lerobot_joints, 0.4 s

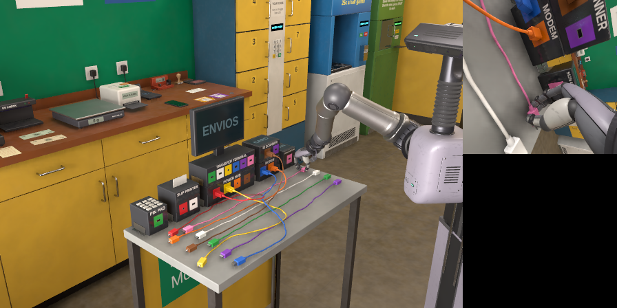R joints 122 4 -51 117 -39 27 52, 355 -499 865, -18 -22 -96, 78 -63 0, 13, tips 13 25 105, 20 49 106, 6 51 107, -8 34 55. Torso joints 742. Base. Camera 725 1255 1617, -4 -93 -36, -100 4 -1
{"j1.pos": 122.1, "j2.pos": 4.0, "j3.pos": -51.3, "j4.pos": 116.8, "j5.pos": -39.0, "j6.pos": 26.9, "j7.pos": 52.4, "grip.pos": 16, "thumb_x.pos": 12.9, "thumb_y.pos": 24.6, "thumb_z.pos": 105.0, "index_x.pos": 20.2, "index_y.pos": 49.5, "index_z.pos": 105.9, "middle_x.pos": 5.9, "middle_y.pos": 51.3, "middle_z.pos": 106.6, "ring_x.pos": -8.3, "ring_y.pos": 34.0, "ring_z.pos": 55.4, "t1.pos": 742.2, "forward.pos": 0.0, "left.pos": 0.0, "turn_left.pos": 0.0}

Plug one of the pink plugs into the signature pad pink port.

{"j1.pos": 122.4, "j2.pos": 4.0, "j3.pos": -51.4, "j4.pos": 117.0, "j5.pos": -39.2, "j6.pos": 26.8, "j7.pos": 52.3, "grip.pos": 0, "thumb_x.pos": 14.2, "thumb_y.pos": 40.4, "thumb_z.pos": 99.4, "index_x.pos": 19.0, "index_y.pos": 42.0, "index_z.pos": 102.9, "middle_x.pos": 4.7, "middle_y.pos": 42.2, "middle_z.pos": 102.5, "ring_x.pos": -8.3, "ring_y.pos": 34.0, "ring_z.pos": 53.4, "t1.pos": 742.2, "forward.pos": 0.0, "left.pos": 0.0, "turn_left.pos": 0.0}
